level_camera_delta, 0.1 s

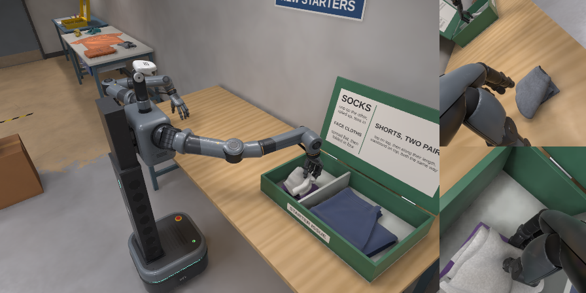R 369 991 1167, -35 91 -22, 76 42 49, 6, tips 18 40 122, 25 62 125, 6 63 125, -13 56 121. L -331 947 1796, 0 100 0, -68 0 73, 96, tips 17 13 122, 29 -105 124, 6 -107 125, -18 -107 121. Base. Camera 1076, -3 56 83, 100 6 0

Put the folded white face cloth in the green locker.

R505496502500500500494t504534481i498475489m500485493r500499500 L500500500500500500499t500500500i500499500m500500500r500500500 B500500500
